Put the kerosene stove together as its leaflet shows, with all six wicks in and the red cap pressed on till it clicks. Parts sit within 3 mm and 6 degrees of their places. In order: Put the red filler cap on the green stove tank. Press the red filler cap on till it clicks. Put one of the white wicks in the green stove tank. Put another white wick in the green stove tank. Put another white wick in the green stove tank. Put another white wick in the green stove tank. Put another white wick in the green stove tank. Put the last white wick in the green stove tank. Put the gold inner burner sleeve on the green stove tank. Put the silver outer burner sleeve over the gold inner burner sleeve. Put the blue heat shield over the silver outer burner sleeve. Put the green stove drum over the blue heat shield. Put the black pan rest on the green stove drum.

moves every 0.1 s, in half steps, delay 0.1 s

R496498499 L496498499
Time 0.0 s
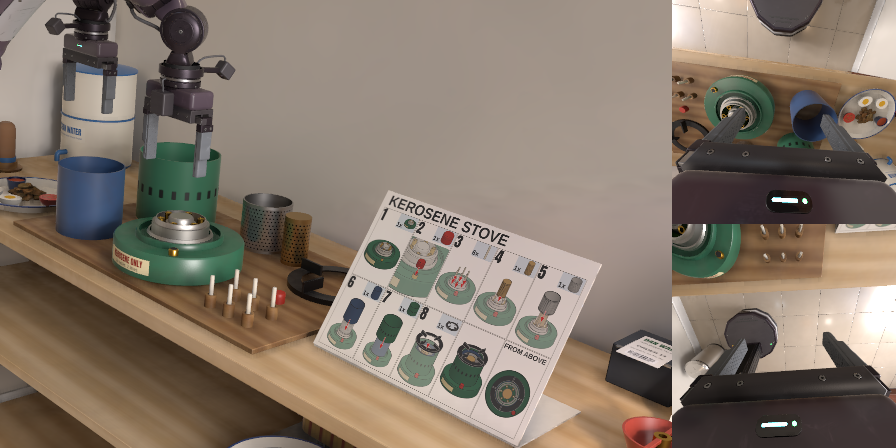C517 R448605629500600500576500435110e415519561 L392603716500600500424500565110e317524712

R496492499 L496494499
R498480500e503482507 L496482499e504486499
R498464500e503466507 L496466499e504468499
R496452499e501456506 L496452499e505458497
R494448499e499454506 L496448499e505458495
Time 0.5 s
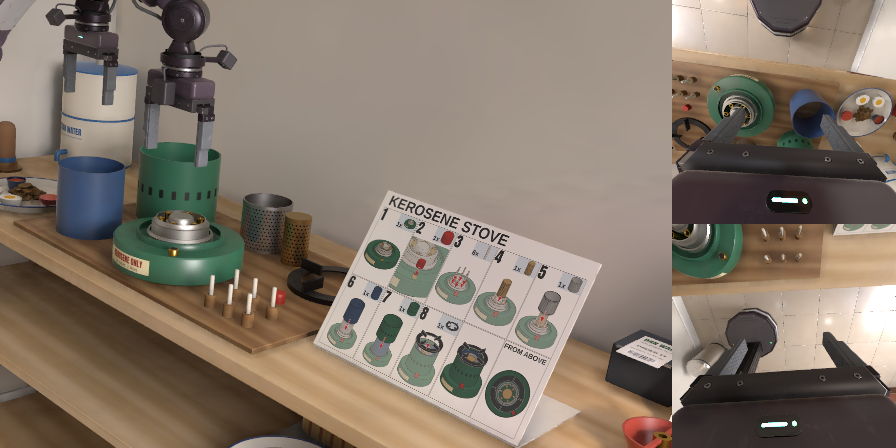C517 R448600629500600500576500435110e415516562 L392598716500600500424500565110e317520711

R496452499e501456506 L496452499e507460497
R498456500e503458507 L496458499e506462499
R498462500e503460507 L498462500e506464499
R496462499e503460507 L498464500e506464499
R496464499e505462505 L496466499e506464501
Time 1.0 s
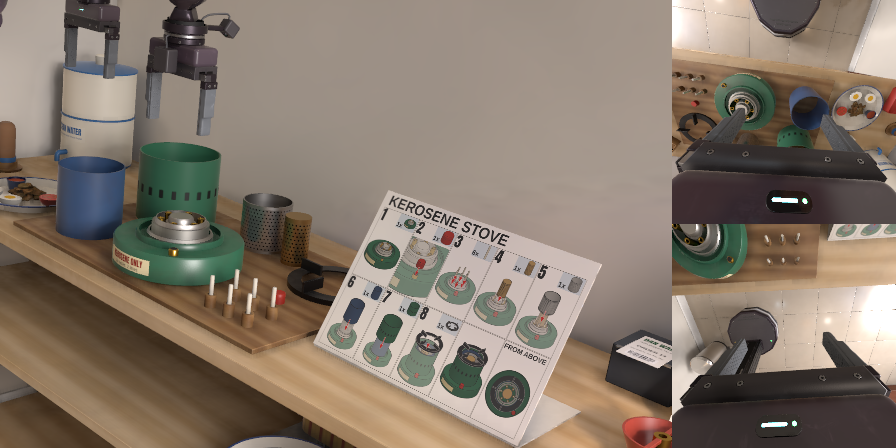C517 R448588629500600500576500435110e414504562 L392586716500600500424500565110e317509711

R496472499e509466505 L494474499e505468505
L496488499
hold
hold
hold
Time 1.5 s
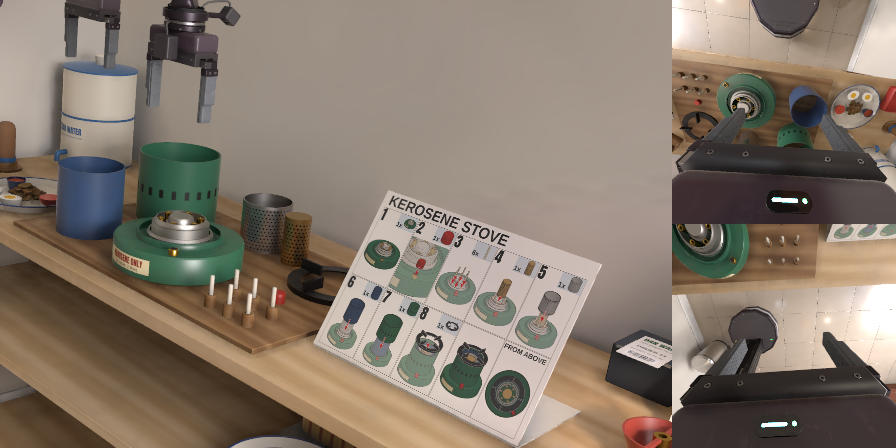C517 R448584629500600500576500435110e415498562 L393582716500600500424500565110e317502712

hold
hold
B503495499
B507487499
B511478498
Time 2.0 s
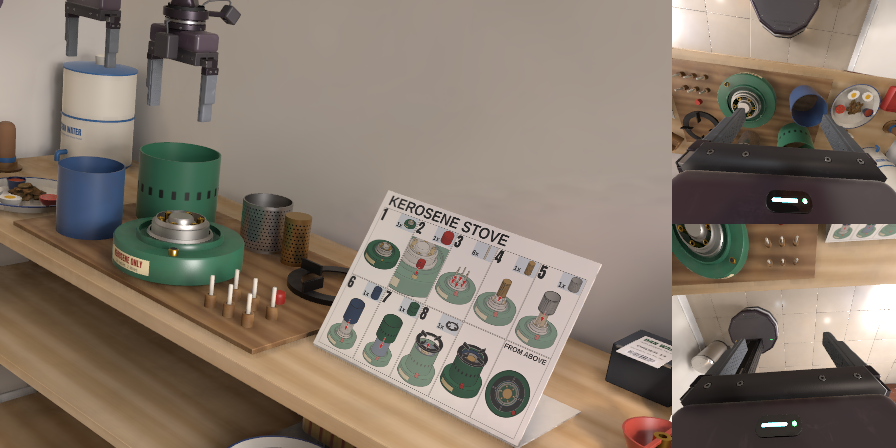C517 R449583628500600500576500435110e418498561 L394581716500600500424500565110e320502711

B515470497
B519463496
B522457496
B525453495
B527449495
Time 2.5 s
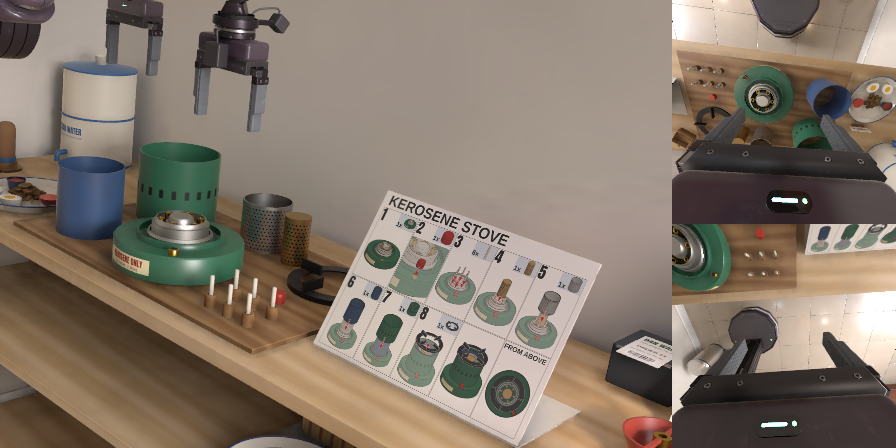C517 R473583621500600500575500434110e440498554 L420582709500600500425500566110e344502705

B528446494
L496498499 B528445494
B528445494
B527446495
B526449495
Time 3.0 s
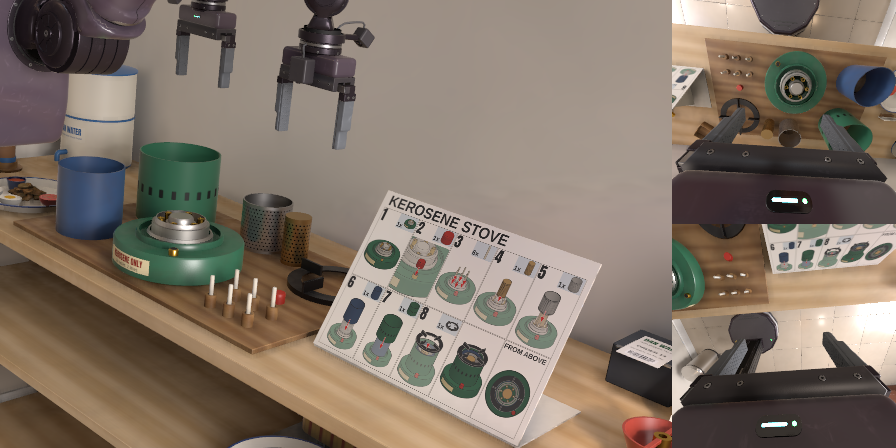C517 R504583610500600500574500432110e465498545 L451582699500600500426500568110e372502699

B524453495
B522458495
B519464496
B515471497
B511479498
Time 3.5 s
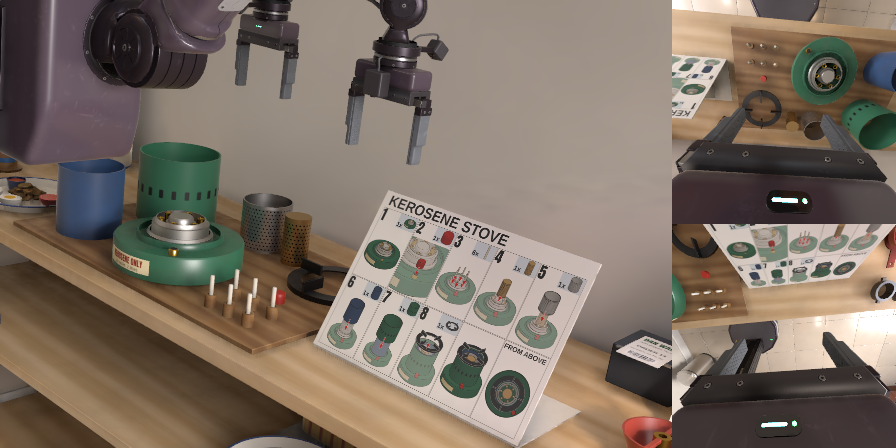C517 R529584601499600500573500431110e491498536 L479582691499600500427500569110e400502691

B506488499
hold
hold
hold
hold
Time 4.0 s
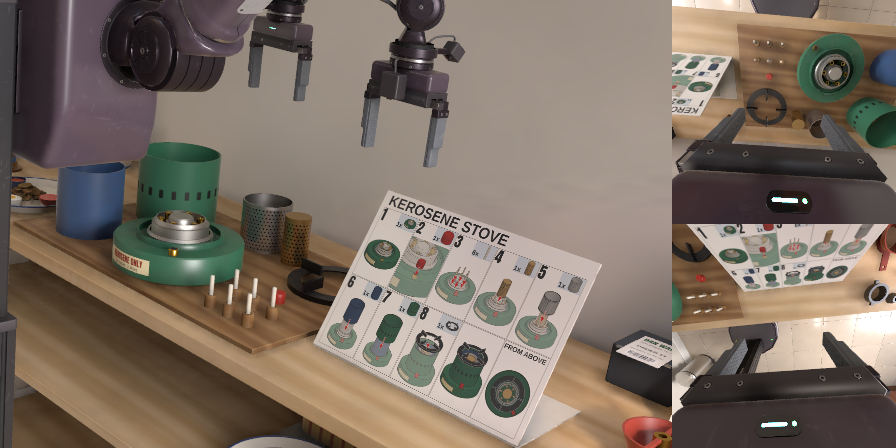C517 R533583599500600500572500431110e497498534 L482581690500600500428500569110e406502690

hold
hold
hold
hold
hold
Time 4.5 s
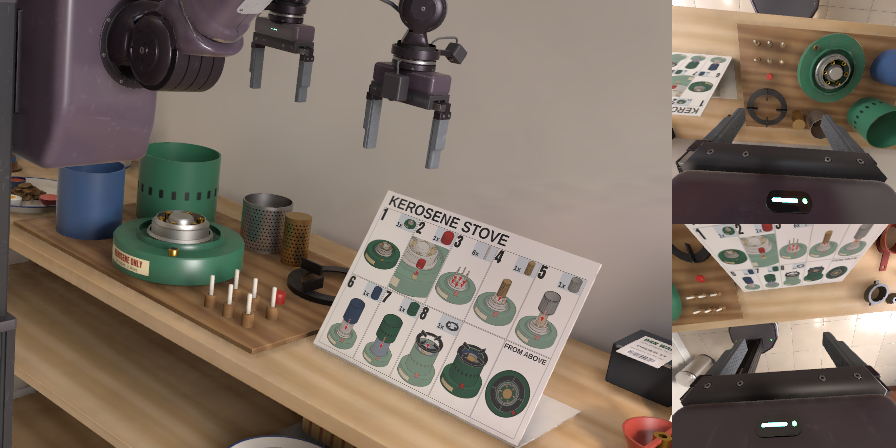C517 R534584599499600500572500431110e497498534 L484582689499600500428499569110e407502689

hold
L503504494500506500460
L510512485500514500460
L517538478500524500460
L520564475500532500500
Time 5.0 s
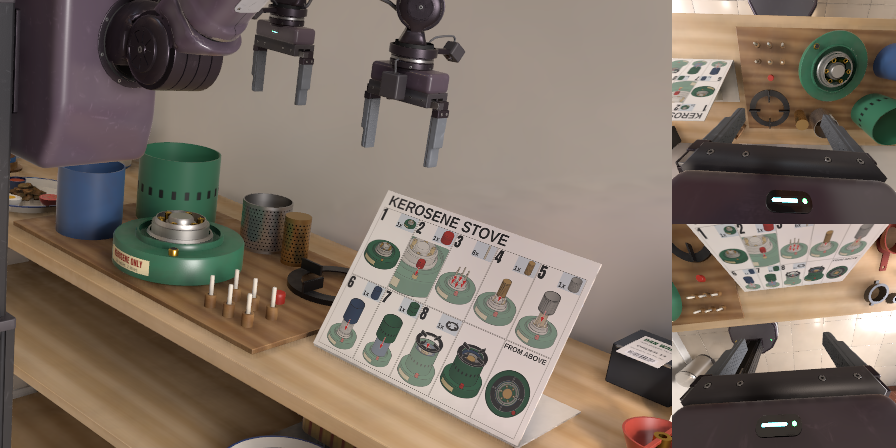C517 R534583599500600500572500431110e497498534 L486585687499600500435500576110e410504688

L520580477500538500500
L520582477500538498500e537534497
L515584480500538498500e535534497
L510586483500538498500e533538497
L508588487498538498460e533540497
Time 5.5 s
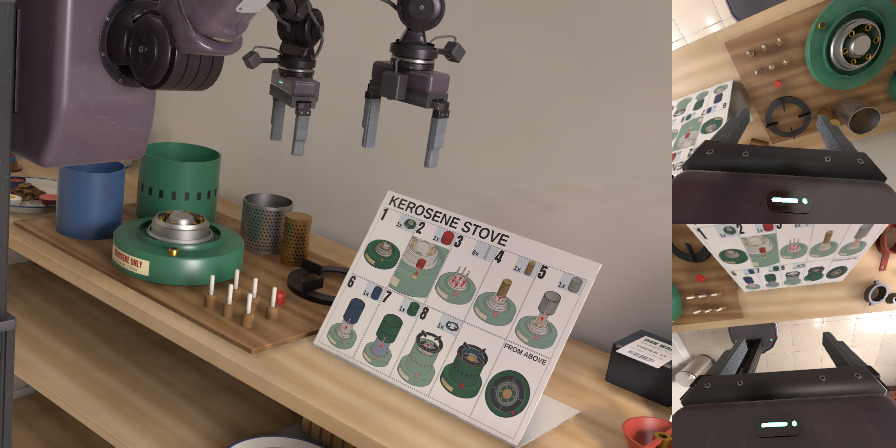C517 R533583599500600500572500431110e497498534 L491609681499600500466499594083e419513688

L507586491500538498463
L505586493500538498500
L503590492500538500500
L503590494500538500500e530564500
L503588496500538498500e523576509
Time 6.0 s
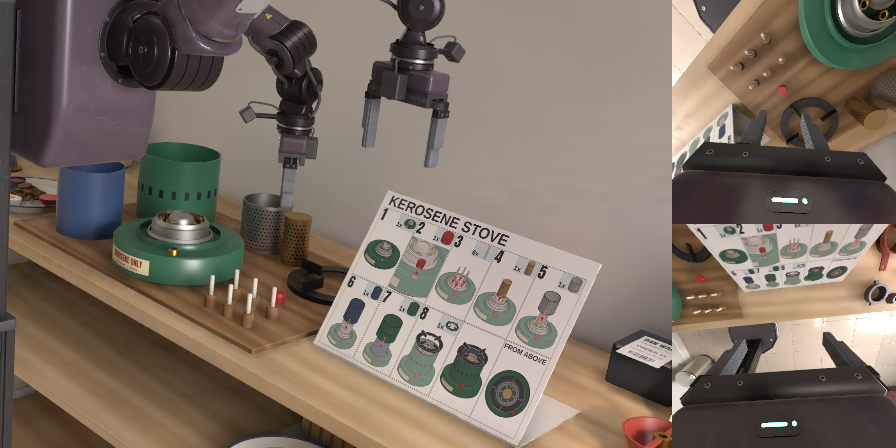C517 R534583599500600500572500431110e497498534 L494634679499600500503500600046e427526688

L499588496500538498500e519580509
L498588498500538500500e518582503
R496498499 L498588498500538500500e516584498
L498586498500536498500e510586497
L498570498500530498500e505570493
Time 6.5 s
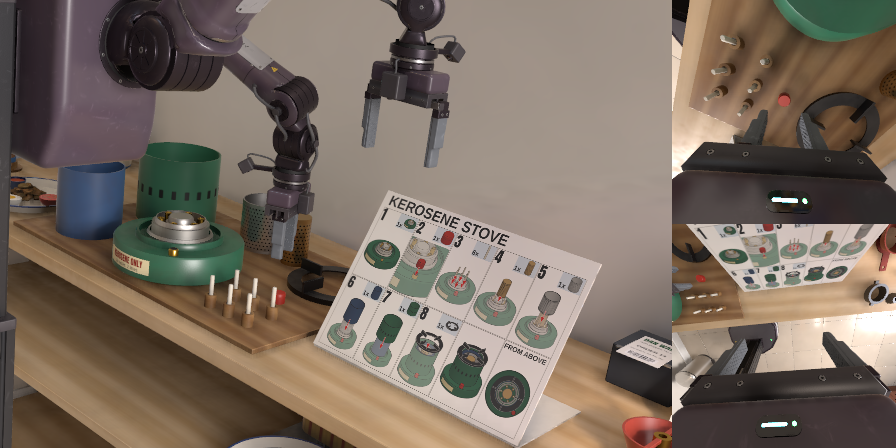C517 R534583599500600500572500431110e497498534 L494656678499600500534500594046e431544689

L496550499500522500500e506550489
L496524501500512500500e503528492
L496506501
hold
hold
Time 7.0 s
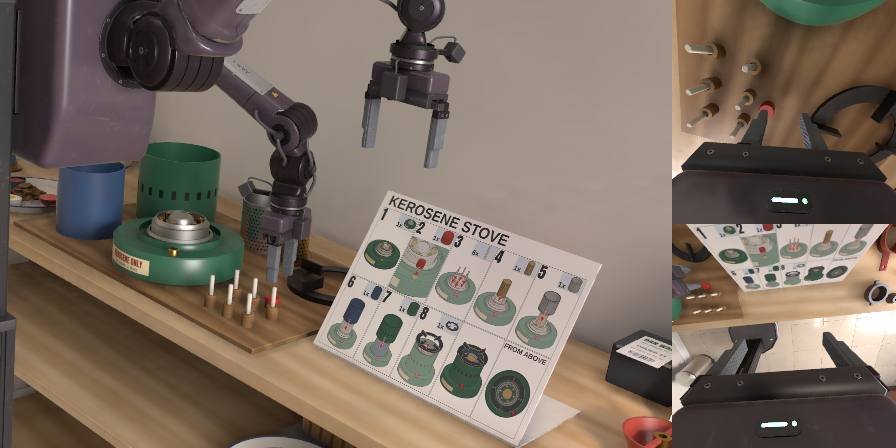C517 R533583599500600500572500431110e497498534 L494666678500600500547501588046e432555688

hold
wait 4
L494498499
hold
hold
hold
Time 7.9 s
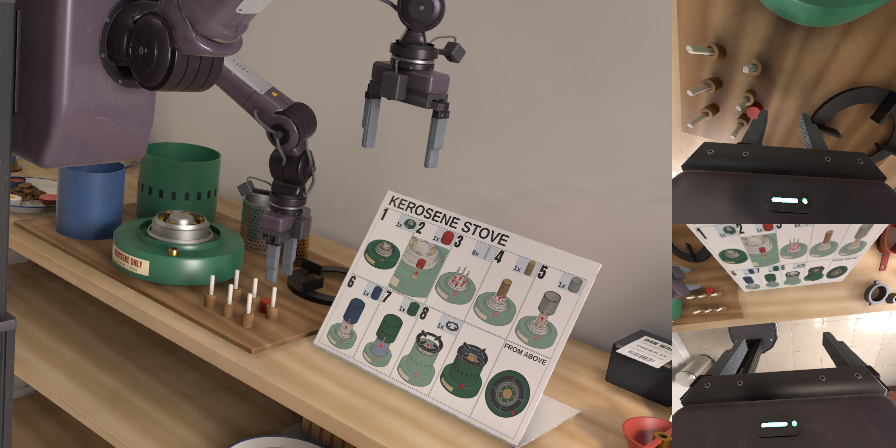C517 R533583599500600500572500431110e497498534 L494665678500600500547500588046e431555689

L495474495500508500500
L492450489500514498500
L488448472500518498500
L482464457500520500500
L481494451500518500500
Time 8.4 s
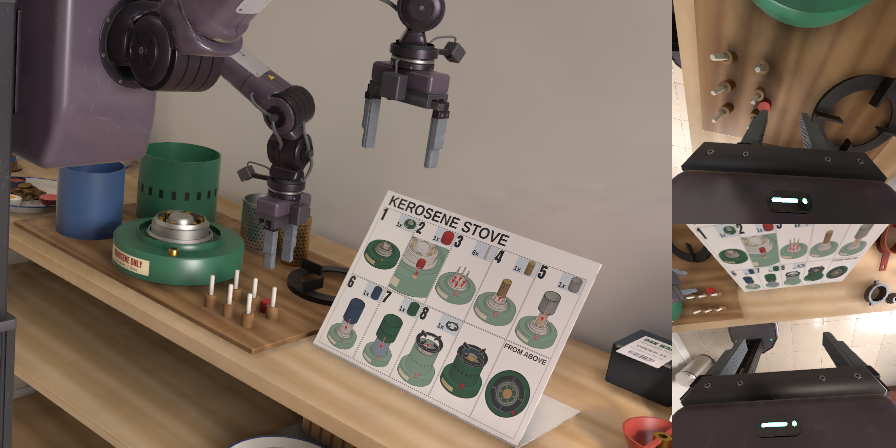C517 R533583599500600500572500431110e497498534 L492656673500600500558500582046e430548691

L482522453500518500500
L487544466500518500500
L494546485500516500500
L497530495
hold
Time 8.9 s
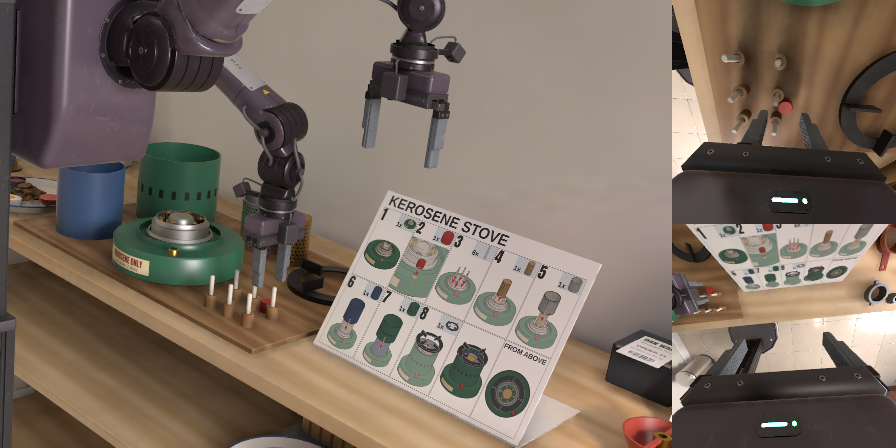C517 R534583599500600500572500431110e497498534 L490665665500600500569500573046e432552688

hold
hold
hold
hold
hold
L498514500
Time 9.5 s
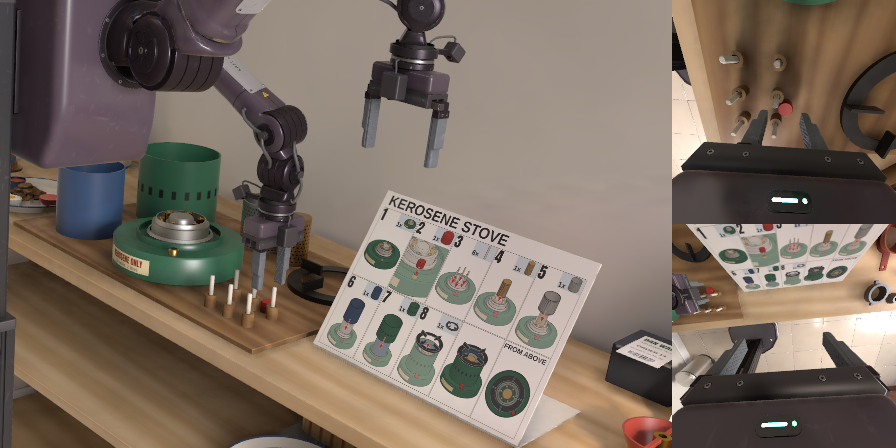C517 R534583599500600500572500431110e497498534 L490665665500600500569500573046e432553688

L500528500
L500538500
L498540500
L496534499e504534488
L496524499e501528492
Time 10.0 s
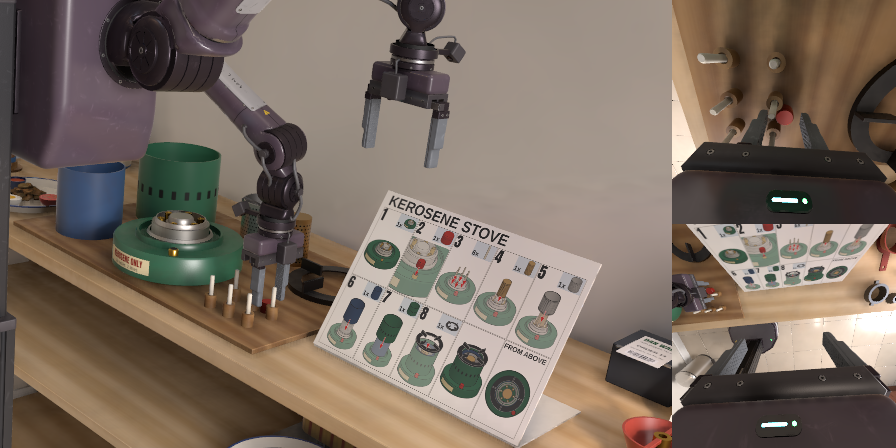C517 R534583599500600500572500431110e497498534 L490675665500600500569500573046e433560685

L496512499
hold
hold
L498498500500500500460
L498498500500500500460
L496498499500500500460
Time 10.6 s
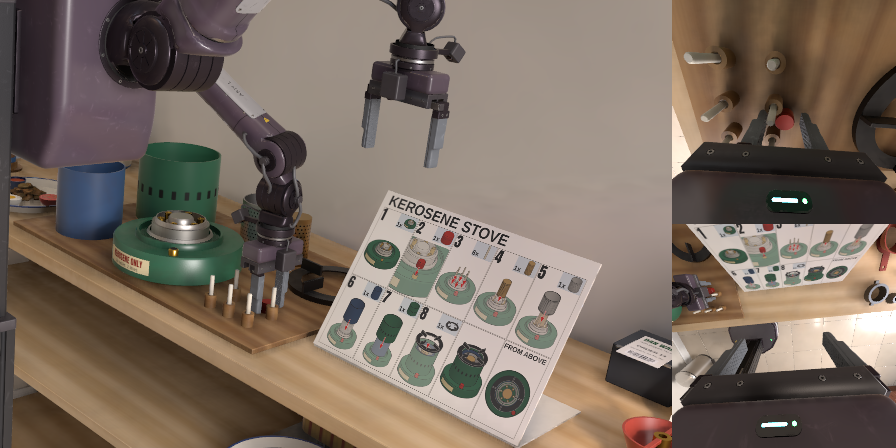C517 R533583599500600500572500431110e497498534 L490676665500600500569500573046e433562685

hold
L498498500500500500465
hold
L496500499
hold
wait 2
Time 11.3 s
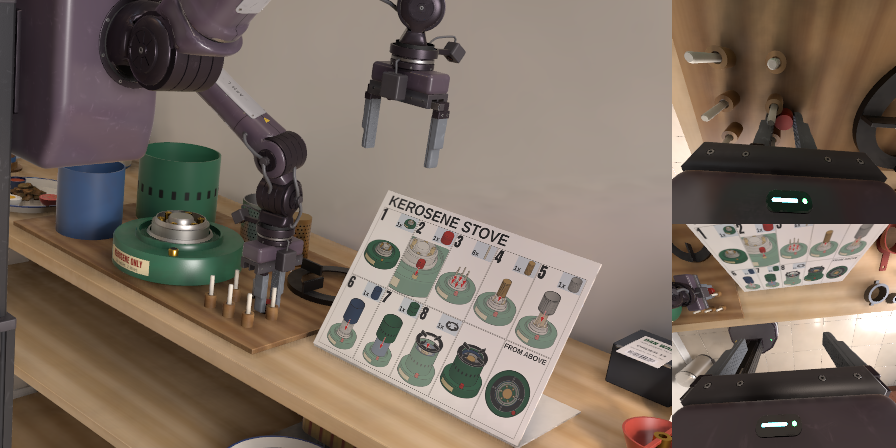C517 R533583599500600500572500431110e497498534 L490676665500600500569500573026e433562685

hold
L496476501500504500500
L496448501500508500500
L492422503500518500500
L485408504500526500500
L472404510500530500500
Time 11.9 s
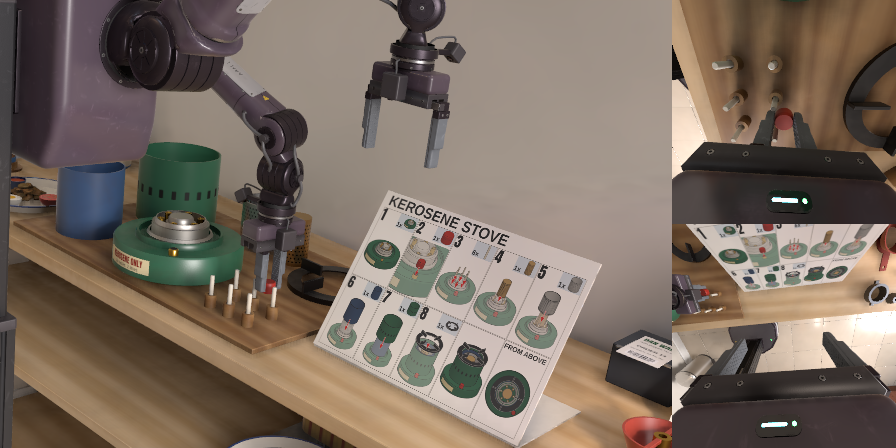C517 R534583599500600500572500431110e497498534 L489661666500600500577500563026e430551690

L460408514500532500500e469424530
L442422522500532500500e456428536
L427438528500530500500e443440542
L414462534500530502500e437456544
L408480537500530502500e433468543
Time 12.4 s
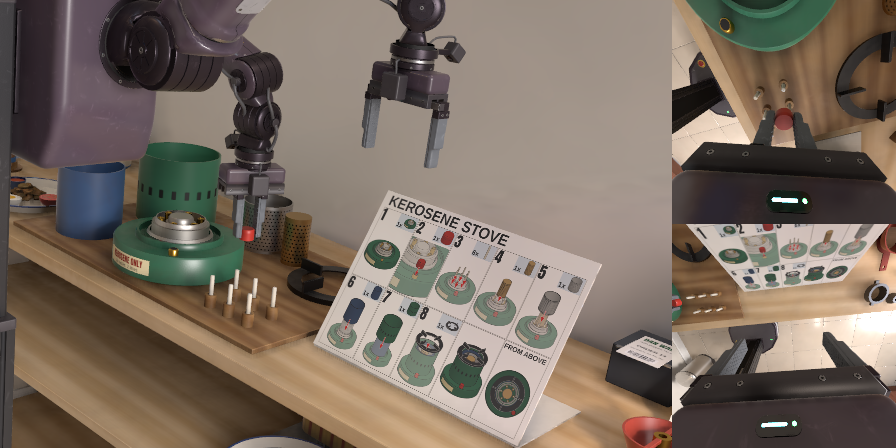C517 R533583599500600500572500431110e497498534 L472643672500600500592499538026e416533701

L406494539500530500500e430478540
L404504539500532500500e428482536
L406512537500530502500e431492532
L412516534500528500500e426518536
L434522525500522500500e437536533
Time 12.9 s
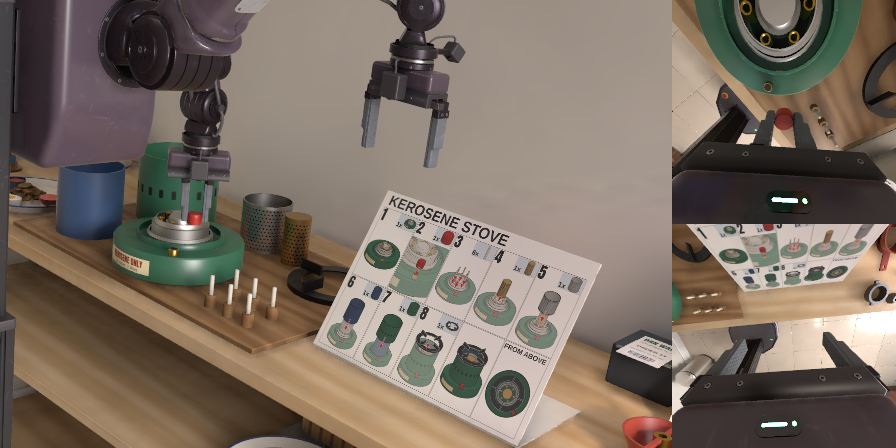C517 R533583599500600500572500431110e497498534 L450643681500600500599500513026e400529710

L460524514500516500500e458538522
L481516507e484524510
hold
hold
hold
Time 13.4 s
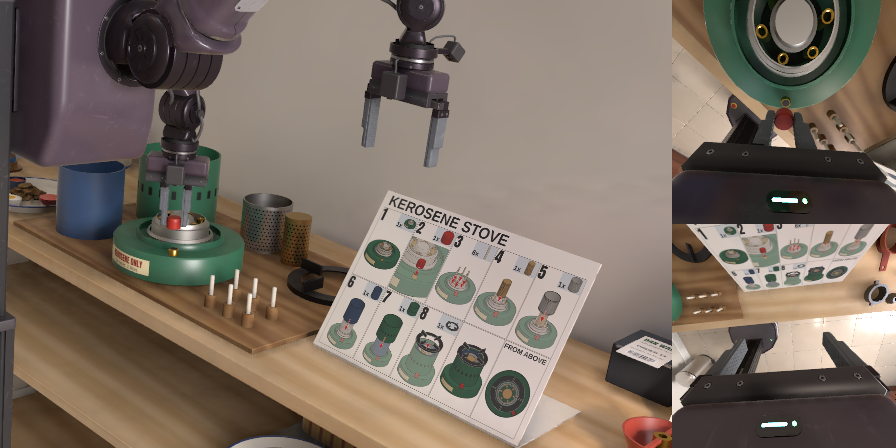C517 R534583599500600500572500431110e497498534 L442648684500600500600500503026e389535715

hold
hold
hold
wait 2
L500500500
hold
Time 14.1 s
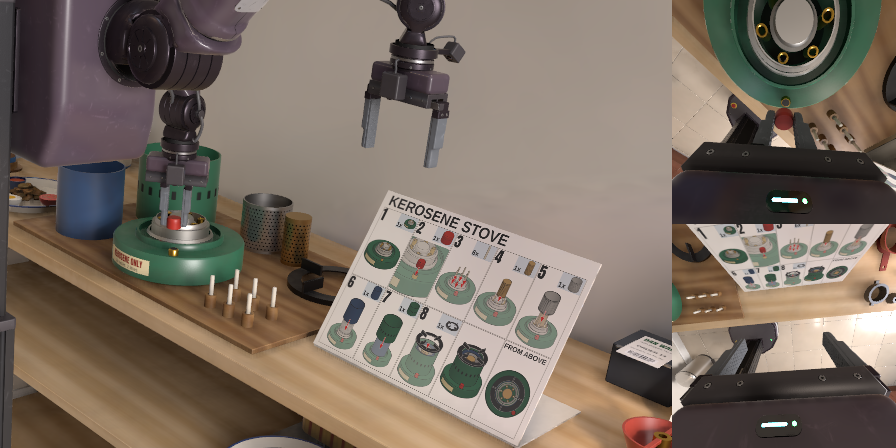C517 R533583599500600500572500431110e497498534 L442648684500600500600500503026e390535715

hold
hold
L499520504e501526504
L501542508e503546507
L501548508e508546503
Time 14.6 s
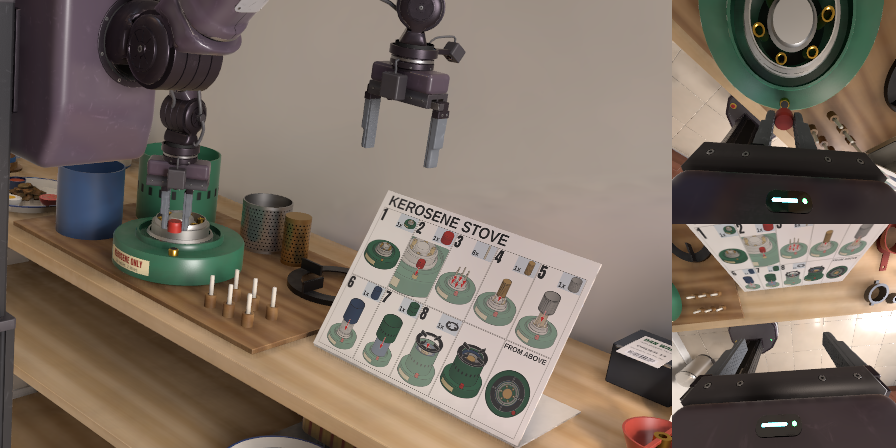C517 R533583599500600500572500431110e497498534 L443651685500600500600500503026e390537715

L499542504e504544503
L498532500e497538504
L496522499e500530502
L498518500500500500500
L498520500
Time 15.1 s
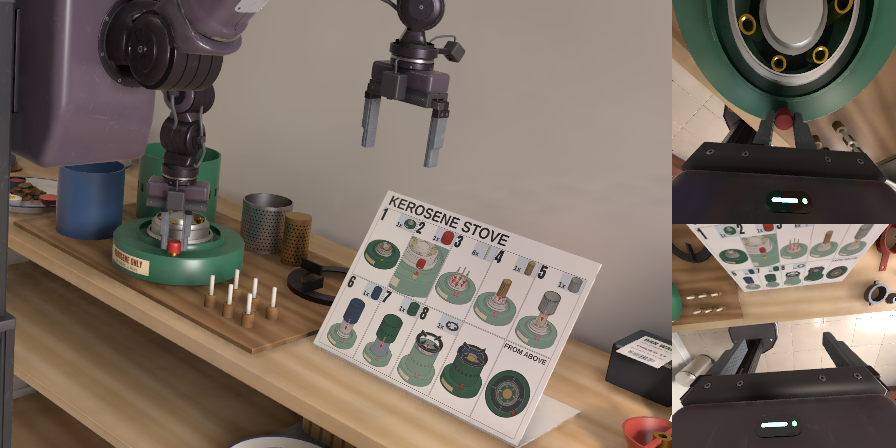C517 R533583599500600500572500431110e497498534 L443660686500600500600500503026e390548716

L498518500
L498522500
hold
hold
L498512500
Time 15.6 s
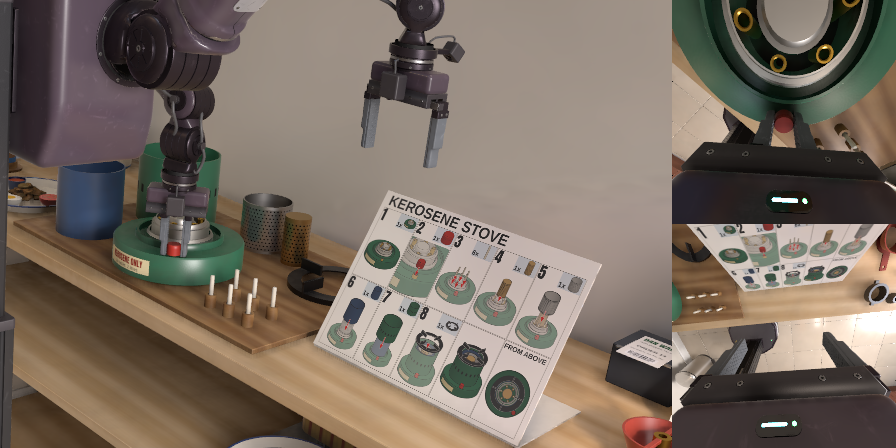C517 R533583599500600500572500431110e497498534 L443663686500600500600500503026e391550716

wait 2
L498516500
L498520500
L498524500
L498528500
hold
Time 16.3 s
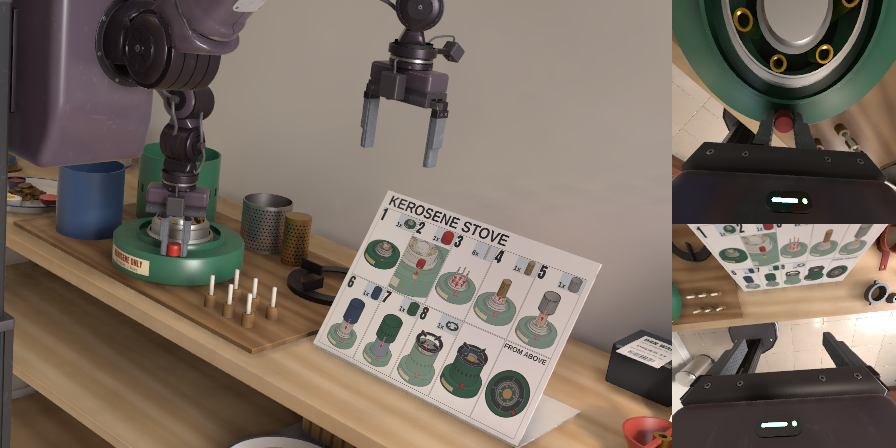C517 R533583599500600500572500431110e497498534 L443663686500600500600500503026e391550716

hold
L498532500
L498534500
hold
hold
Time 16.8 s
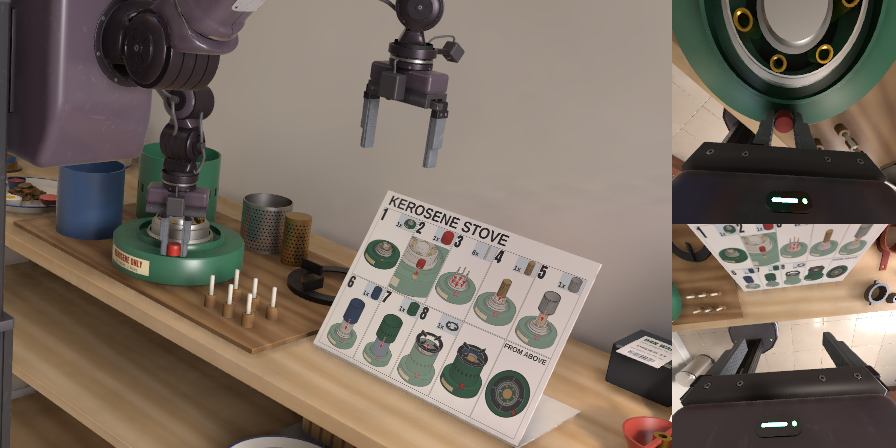C517 R533583599500600500572500431110e498498535 L443663686500600500600500503026e391551716

hold
L498536500
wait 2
L498526500
L498518500
L498508500
L498500500500500500514
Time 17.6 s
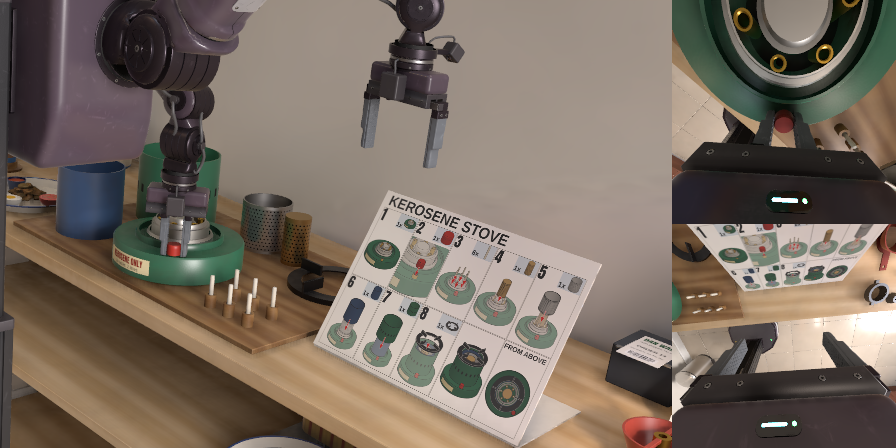C517 R533583599500600500572500431110e497498534 L443663686500600500600500503026e391551716

L498498500
hold
hold
L496496497
L496480497
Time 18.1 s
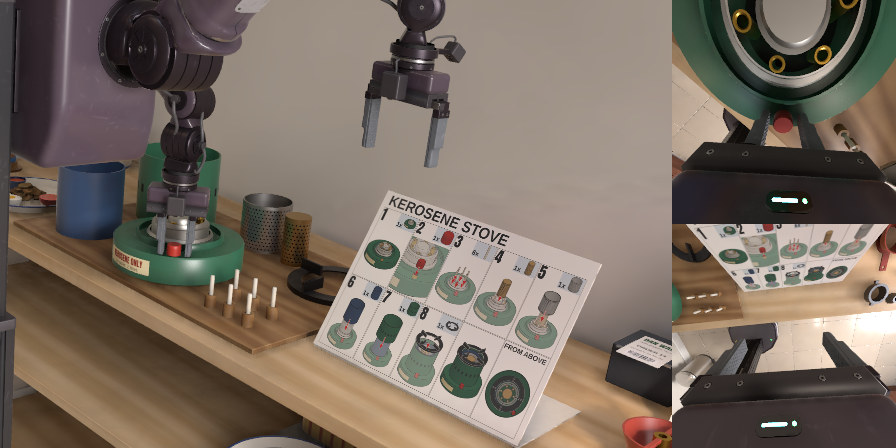C517 R534583599500600500572500431110e497498534 L443662686500600500600500503040e391550716

L496462499
L498456500
L498460500e496474499
L496476499
hold
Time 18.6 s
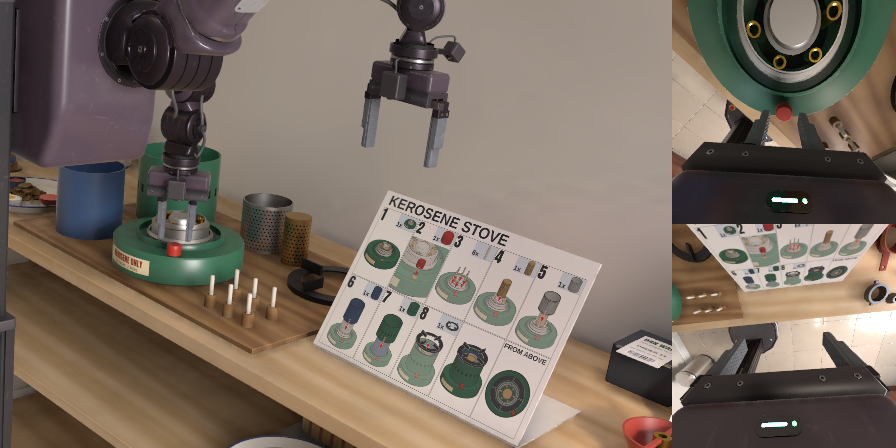C517 R533583599500600500572500431110e497498534 L443654685500600500600500503040e388545716

L498500500
L498500500500500500460
hold
hold
hold
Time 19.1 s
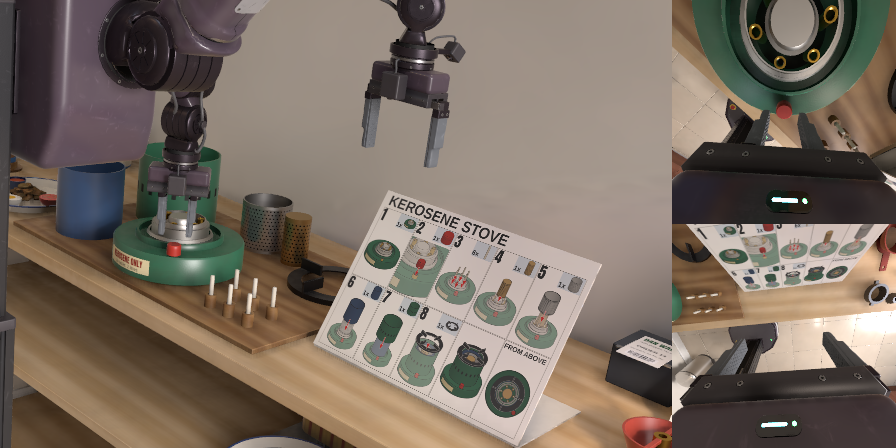C517 R533583599500600500572500431110e497498534 L443653686500600500600500503040e388544716

hold
hold
hold
hold
hold
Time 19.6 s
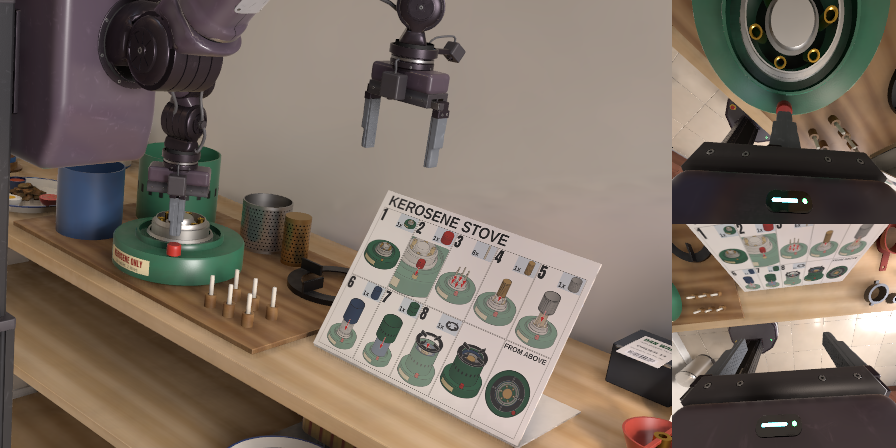C517 R533583599500600500572500431110e497498534 L443653686500600500600500503000e388544716

hold
L498510500
L498518498
L498520498
L500516500
L498516502
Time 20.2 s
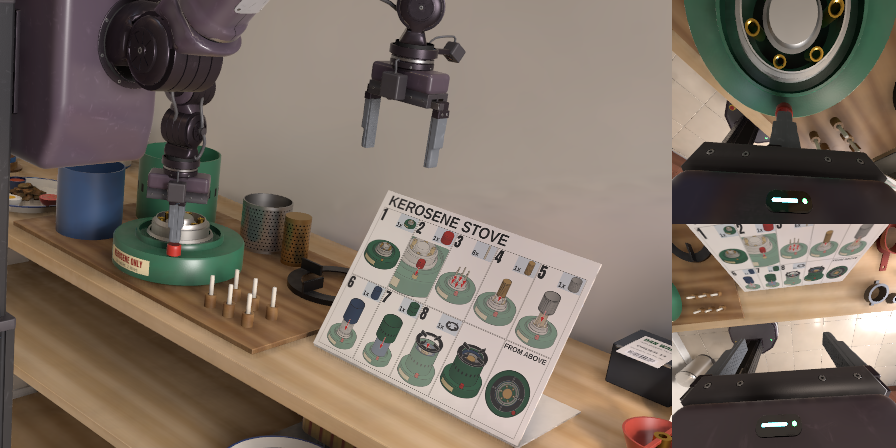C517 R533583599500600500572500431110e497498534 L443657685500600500600500503000e389547716

L498516500
L496518499
L496524499
hold
hold
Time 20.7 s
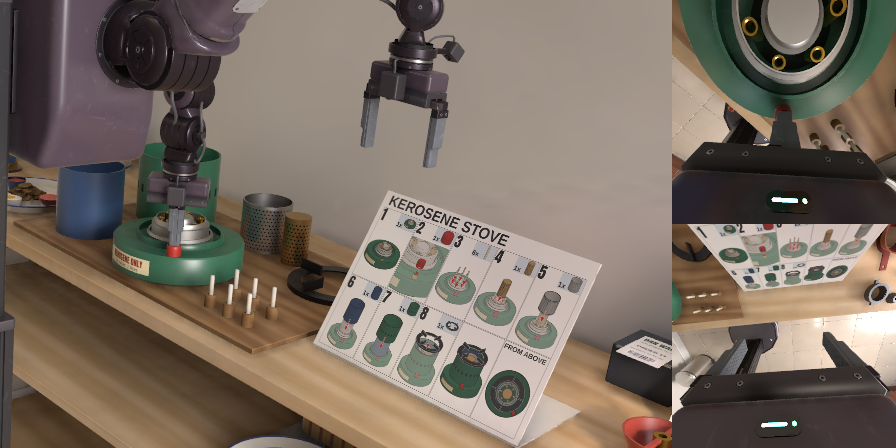C517 R533583599500600500572500431110e497498534 L443658686500600501600500503000e390548716

L498518500
L498512500
L498506500
L498500500
L502486498500504500500
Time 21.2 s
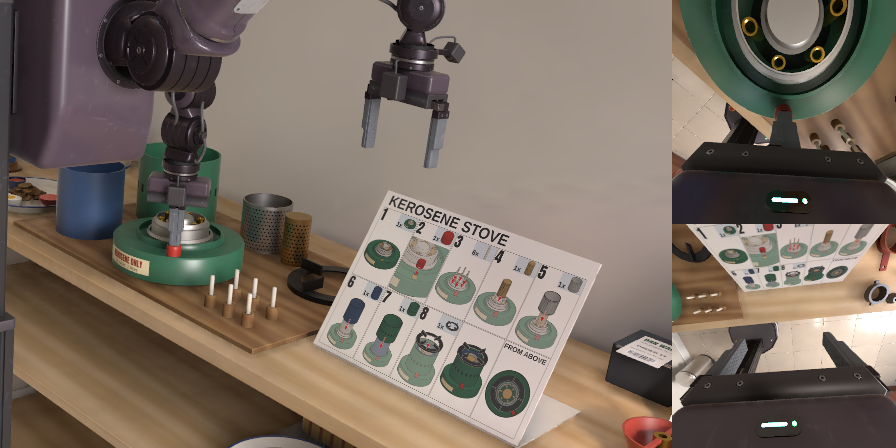C517 R534583599500600500572500431110e497498534 L443658686499600500600501503000e390548716

L513472494500512500522
L539474483500522498500
L562484475500530498500e566488477
L577496471500534500500
L583506469500536500500
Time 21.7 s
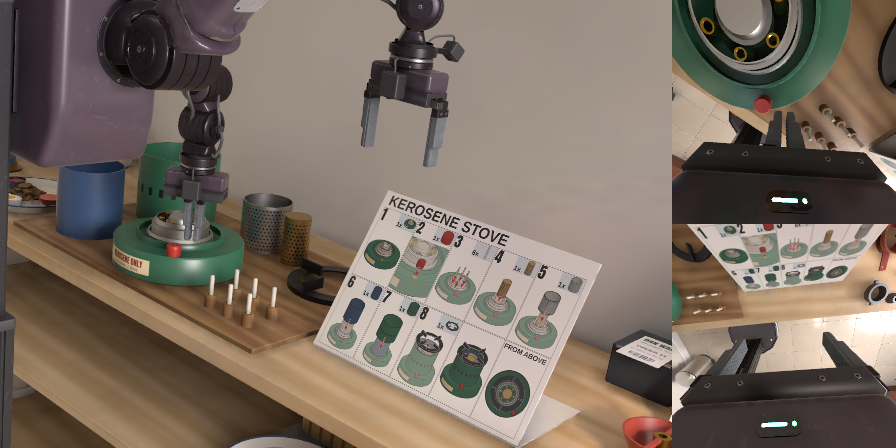C517 R533583599500600500572500431110e497498534 L454653682500600500599500484013e397545714

L581516469500536500500
L575522472500534498500
L555532480500528498500
L532542486500522500500
L515544494
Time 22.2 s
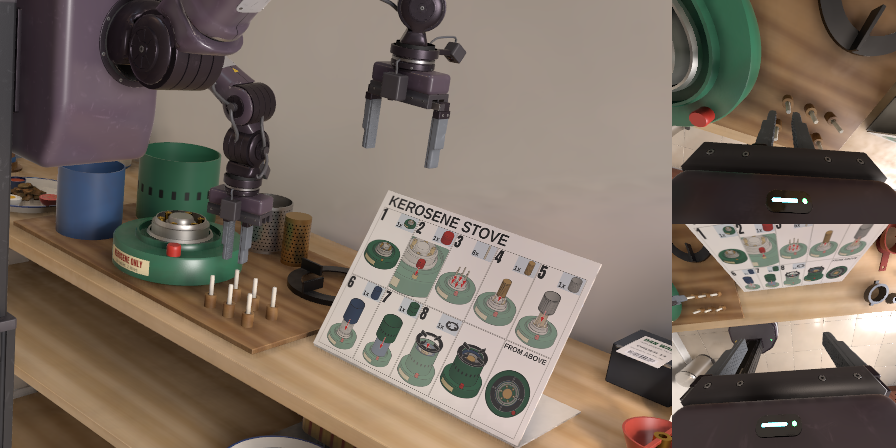C517 R534583599500600500572500431110e497498534 L474661675499600500589501454022e419550702

L502540498500504498500
L498524502
hold
hold
L496498499
hold
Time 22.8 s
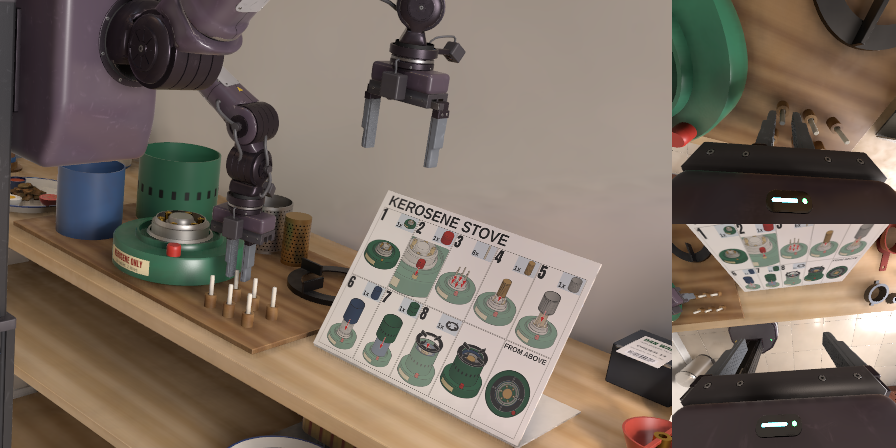C517 R533583599500600500572500431110e497497534 L475667675500600500588500452022e420554700

hold
hold
L494498499
L492498499498498500485
hold
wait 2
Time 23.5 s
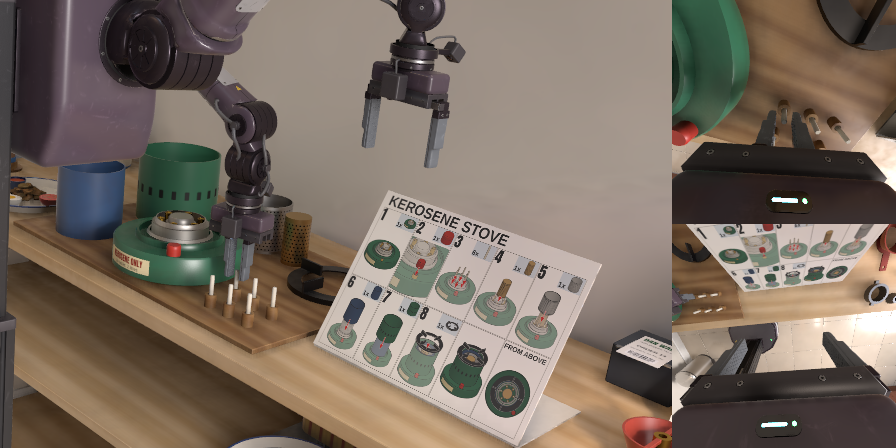C517 R533583599500600500572500431110e497498534 L474666675500600500588500453019e419554701

hold
hold
L498496500
L496474499e502478500
L496450501
L488432512500504500500
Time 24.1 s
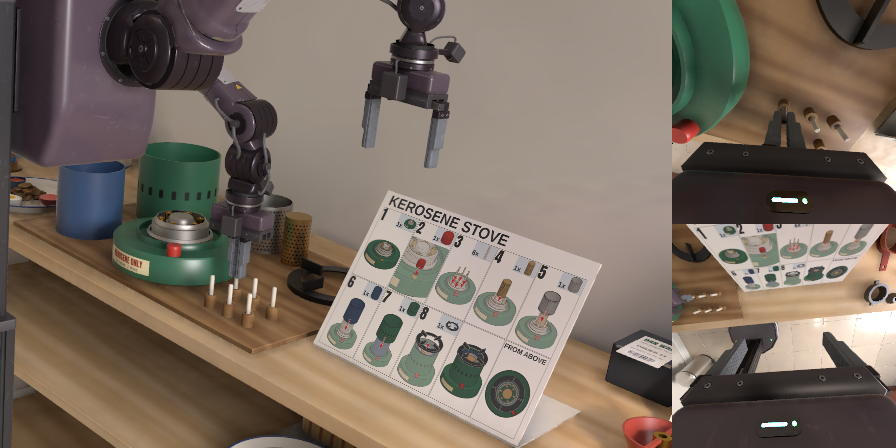C517 R534583599500600500572500431110e497498534 L474664675500600499588500453007e419552701

L477426523500508500500
L459430545500510500500
L445438563500510500500
L435448572500510500500
L433456575500512500500
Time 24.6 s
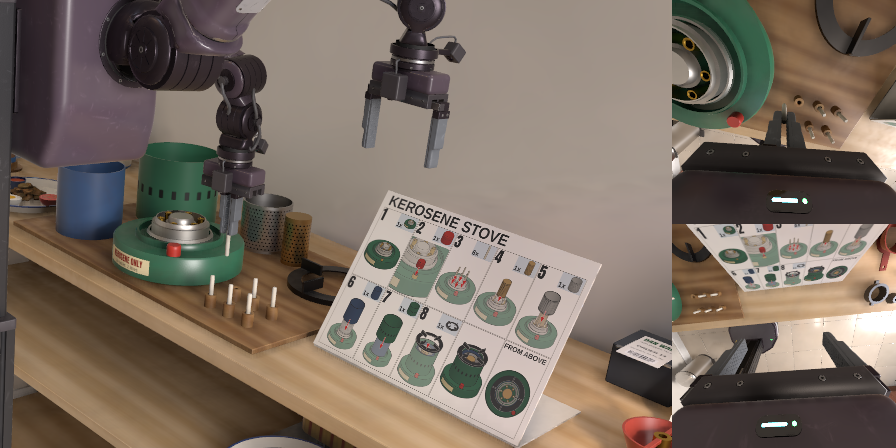C517 R533583599500600500572500431110e497498534 L465645686500600500584500446007e402536711

L432462577500512500500e422464521
L430466577500512500500
L430470577500512500500
L430476579500510502500e419504515
L433488575500510502500e426514512
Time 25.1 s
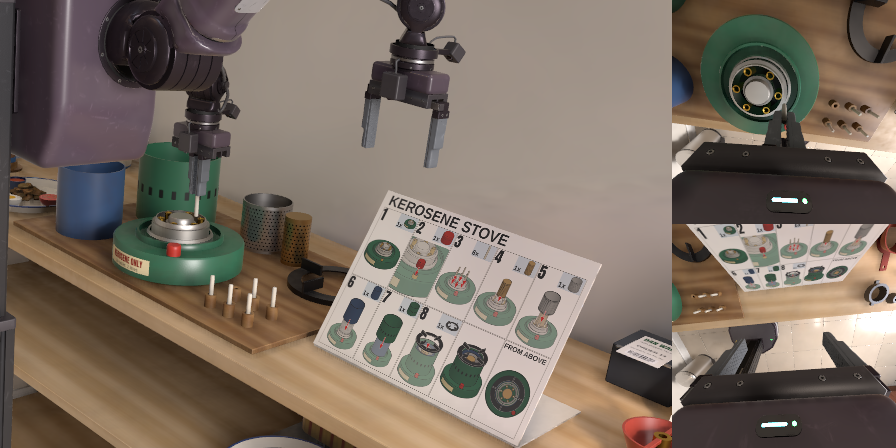C517 R533583599500600500572500431110e497498534 L446635707500600500578499437007e378531716

L440502568500510500500e438520507
L459518549502508500500e463526507
L476528525502506500500e487528506
L491520509
hold
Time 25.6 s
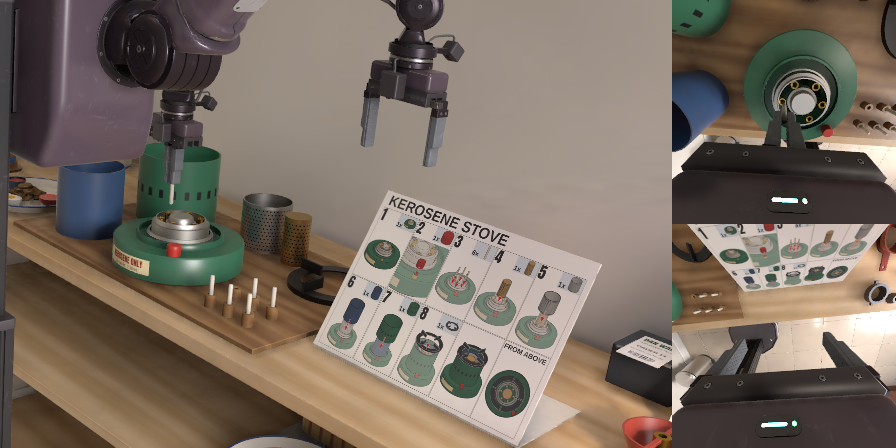C517 R533583600500600500572500431110e497498534 L434639720500600500573500431007e368536717

hold
hold
hold
hold
L498500500
hold
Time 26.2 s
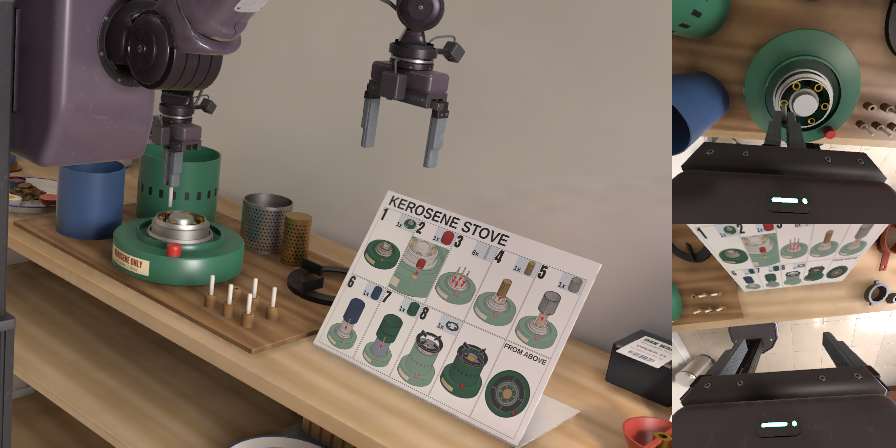C517 R533583599500600500572500431110e497498534 L435639720500600500573500431007e368536717

hold
hold
L496512497498500502500
L496526497
L496538497
L498544498
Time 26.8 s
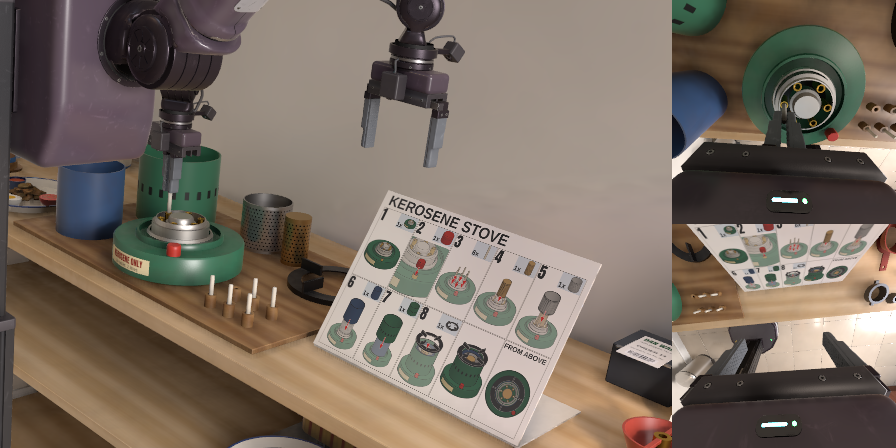C517 R533583599500600500572500431110e497498534 L434643720499600499573500431007e369537717

L498540500e512534504
L498532500500500500515e508530503
L496518499e502516502
hold
hold
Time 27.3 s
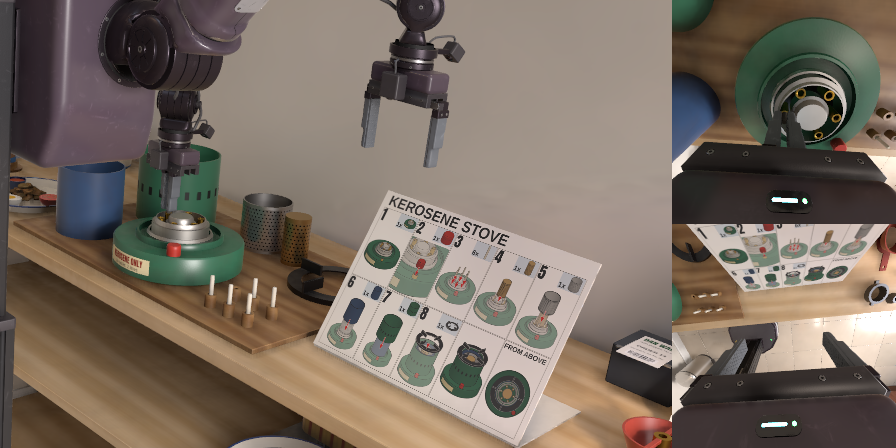C517 R533583599500600500572500431110e497498534 L434651720499600499573500431007e371544718

hold
hold
hold
hold
hold
